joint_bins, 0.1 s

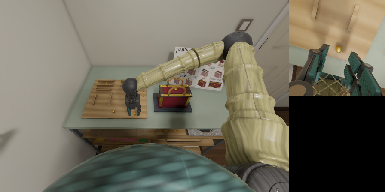R joints 97 32 66 125 82 70 -77, 537 -18 71, 0 0 -100, -17 -99 0, 44. Torso joints 706. Base. Head -10 51. Camera 125 -14 729, 62 -11 -78, -17 -99 0

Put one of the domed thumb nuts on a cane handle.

128 128 128 128 128 128 125 101 128 128 128 128 128 128
